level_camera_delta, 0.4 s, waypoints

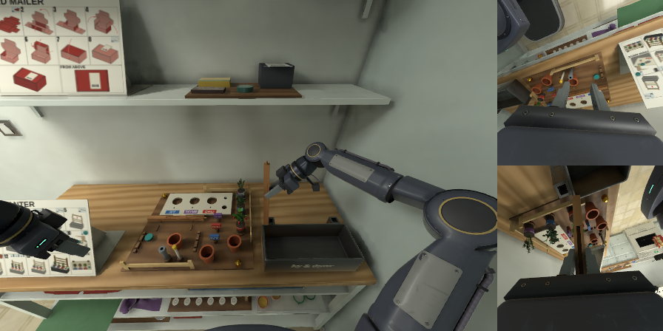R 76 450 446, -67 74 -2, -15 -17 -97, 19. L -419 397 210, 11 97 23, -91 0 41, 40. Base. Camera 718, 0 59 81, 100 0 0

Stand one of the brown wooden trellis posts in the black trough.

R529501498519482506481 B500500500
